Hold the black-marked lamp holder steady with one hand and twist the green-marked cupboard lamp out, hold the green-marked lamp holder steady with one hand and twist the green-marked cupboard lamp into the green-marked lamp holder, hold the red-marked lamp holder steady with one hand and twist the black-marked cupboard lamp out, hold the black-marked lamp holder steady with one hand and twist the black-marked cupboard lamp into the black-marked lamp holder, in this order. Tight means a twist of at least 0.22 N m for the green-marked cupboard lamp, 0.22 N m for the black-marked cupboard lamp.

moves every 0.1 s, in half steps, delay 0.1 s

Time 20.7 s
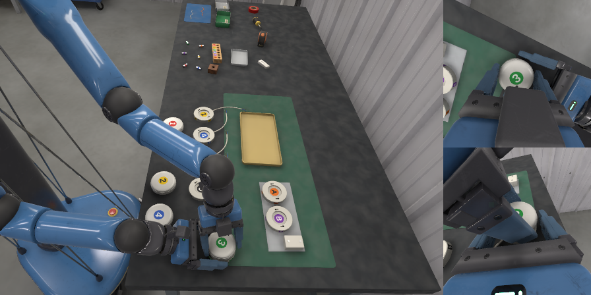C549 R513678320593537506506500400087e380657328 L512675318512593466403504476074e444623390

hold
R499500501500502500486
hold
R500500500500500500500
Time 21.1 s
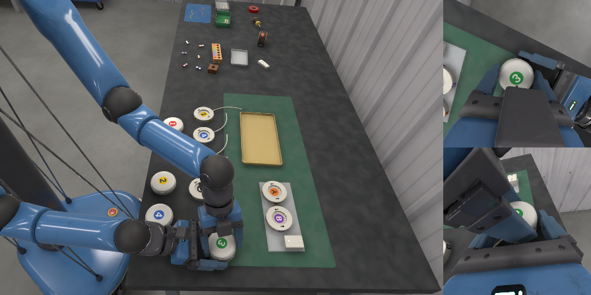C549 R513678320593537505506500400087e379657329 L512675318512593466403504475074e444623390

hold
hold
hold
hold
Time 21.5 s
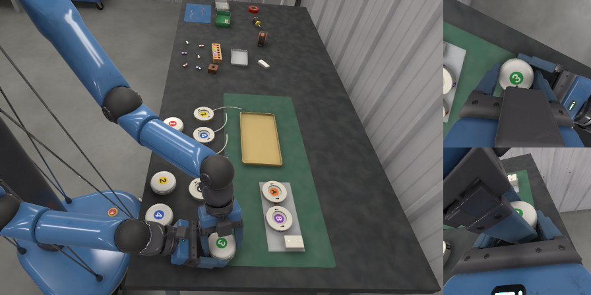C549 R513678320593537505506500400075e379657329 L512675318512593466403504475074e444623390

R500498500500500500496
hold
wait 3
R499498501
hold
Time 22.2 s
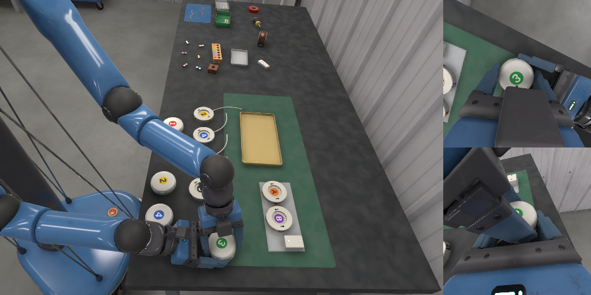C549 R513678320593537505506500400075e380657329 L512675318512593466403504475074e444623390

hold
hold
L500506500
L500512500503502500500
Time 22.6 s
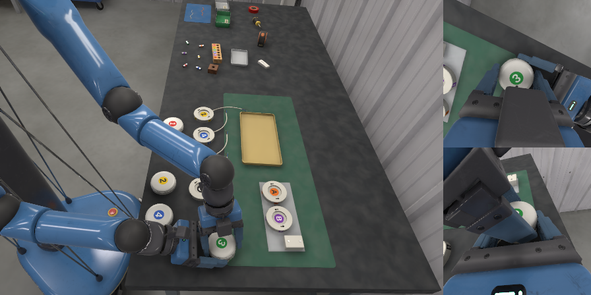C549 R513678320593537505506500400075e379657329 L512675318512593466403504476074e444623390

L500510500503504500500
L500506500500506500500
L499508499500508500500
L497508500501508499500
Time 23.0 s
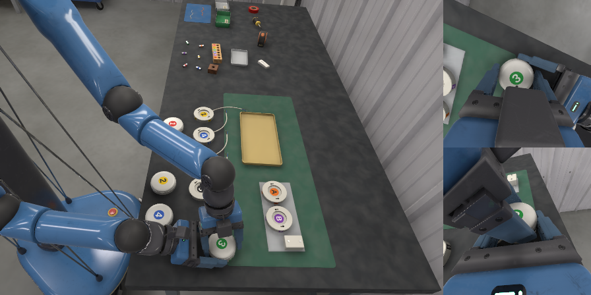C549 R513678320593537505506500400075e379657329 L512676318511594466402504478074e444622389

L497508500503508500500
L497508500501510501500
L496508499501514501500
R501498501500498500490 L494508500503518500500
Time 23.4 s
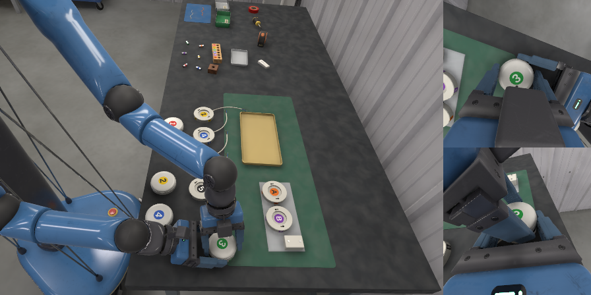C549 R513678320593537505505500400075e379657329 L512676318510594466401504484074e445621389

L494508500503522500500
L494508500501524501500
R501498501 L494508500501524501500
L494508500501522501500
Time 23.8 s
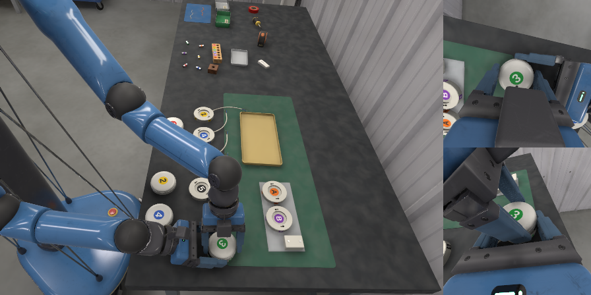C549 R513678320593537505506500400075e380657328 L512676318505594466400505499074e447618389

L494508500501518501500
L494508500501514501500
L496508499501510501500
L496508499500510500500
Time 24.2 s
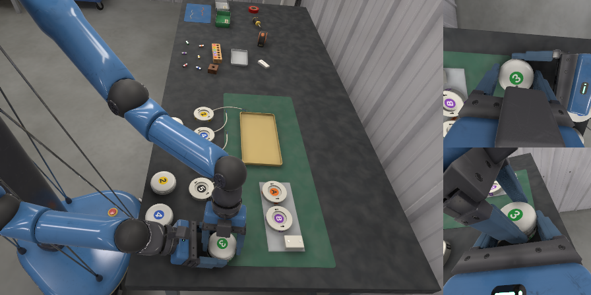C549 R513678320593537505506500400075e379657329 L512676318500594466401504511074e449615388

L494504500
L494502500
hold
L496500499501502501500
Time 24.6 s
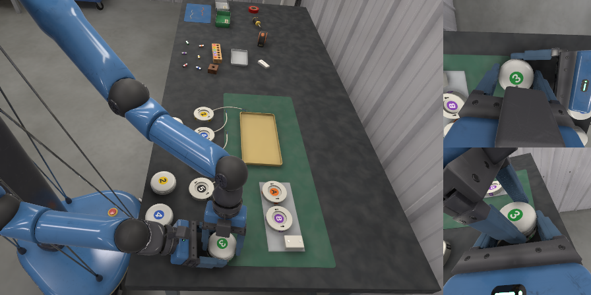C549 R513678320593537505506500400075e379657329 L511676318499594466401504515074e450615388

hold
hold
R501498501500500500512 L496502499
hold
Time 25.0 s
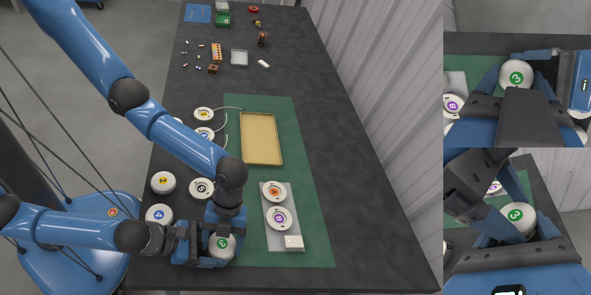C549 R513678320593537506506500400075e379657329 L511676318499594467401504516074e450614388

hold
hold
R497498500 L500498500
R493486499 L500486500
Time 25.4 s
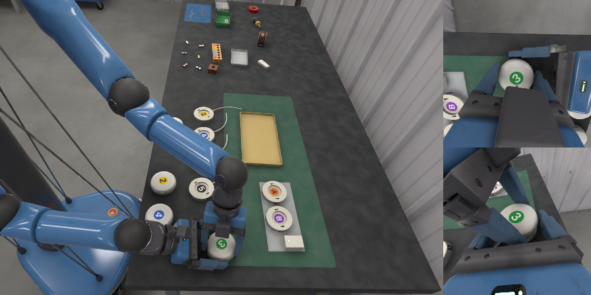C549 R513678320593537505506500400087e380657328 L511676318498594467401504516074e450614387

R487472499 L500470500
R482462499 L499458501500492500500
R479460500 L499456501499482499500
R484476499 L500472500499472499500
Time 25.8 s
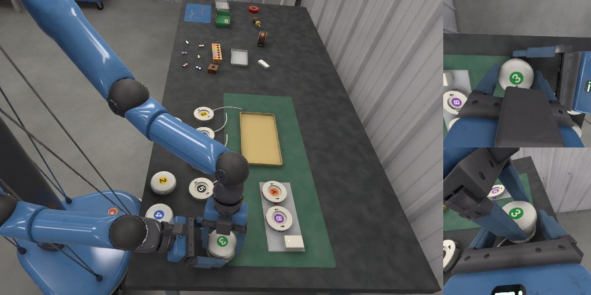C549 R511673320593537506506500400087e377657329 L511670318499594467401504514074e449615388

R492496500501500499500 L501490499500466500500
R497506500 L503498500499464501500
R499508499 L503498500497466500500
R497506500 L501500501499474499500
